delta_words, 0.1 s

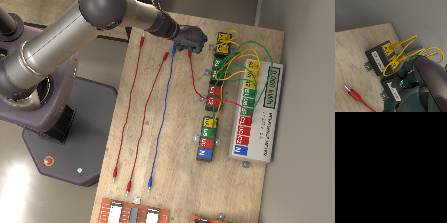R 60 1347 487, 11 95 -29, 98 -6 18, 9, tips 18 30 106, 18 65 108, 6 43 74, -10 40 66, -21 39 59. Base. Camera 1435, -1 98 20, 100 2 0

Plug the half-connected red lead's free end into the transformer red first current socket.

R left 4 down 40 away 7 tipaway 2 cw 4 tipleft 4t500499500i500501500m500500500r500500500l500500500 B500500500
